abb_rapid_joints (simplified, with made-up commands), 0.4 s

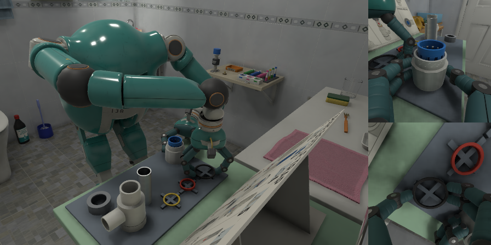R joints 118 32 -78 67 -87 87 5, 587 9 814, -1 1 -100, -57 -82 0, 53, tips 0 -35 136, 12 34 137, -12 35 136. L joints 46 47 -35 129 -149 30 -73, 478 -14 832, 54 -82 -20, -84 -55 0, 50, tips 0 34 145, 12 -34 146, -12 -34 146. Torso joints 353. Camera 966 -380 1254, -69 55 -47, 61 79 4
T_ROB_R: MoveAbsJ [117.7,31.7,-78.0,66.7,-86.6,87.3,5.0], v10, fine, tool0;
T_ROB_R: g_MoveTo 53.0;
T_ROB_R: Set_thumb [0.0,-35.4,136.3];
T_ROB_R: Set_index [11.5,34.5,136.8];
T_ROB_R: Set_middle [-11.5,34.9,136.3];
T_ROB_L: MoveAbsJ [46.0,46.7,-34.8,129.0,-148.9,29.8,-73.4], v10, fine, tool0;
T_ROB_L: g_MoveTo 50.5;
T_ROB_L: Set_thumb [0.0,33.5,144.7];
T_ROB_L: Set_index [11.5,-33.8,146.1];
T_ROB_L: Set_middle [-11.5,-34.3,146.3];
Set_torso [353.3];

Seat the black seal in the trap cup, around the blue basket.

T_ROB_R: MoveAbsJ [118.5,31.8,-77.5,66.6,-86.2,88.2,1.2], v30, fine, tool0;
T_ROB_R: g_MoveTo 38.1;
T_ROB_R: Set_thumb [0.0,-31.8,136.0];
T_ROB_R: Set_index [11.5,32.1,136.3];
T_ROB_R: Set_middle [-11.5,30.9,135.1];
T_ROB_L: MoveAbsJ [45.8,46.6,-35.0,128.8,-148.9,29.4,-73.6], v10, fine, tool0;
T_ROB_L: g_MoveTo 35.5;
T_ROB_L: Set_thumb [0.0,0.0,132.0];
T_ROB_L: Set_index [11.5,-6.0,138.2];
T_ROB_L: Set_middle [-11.5,-5.5,138.3];
